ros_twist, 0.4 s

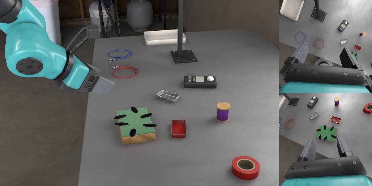R 562 -128 195, 71 34 -62, 37 -92 -8, 62. L 704 288 356, 48 6 -87, 14 -99 2, 94. Camera 532 -857 556, 15 86 -48, 98 -19 -4

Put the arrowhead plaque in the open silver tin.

right_twist: {linear: {x: 0.014, y: 0.075, z: -0.128}, angular: {x: 0.03, y: -0.09, z: -0.64}}
right_gripper: {position: 0.043}
left_twist: {linear: {x: 0.000, y: 0.000, z: 0.000}, angular: {x: 0.00, y: 0.00, z: 0.00}}
left_gripper: {position: 0.094}
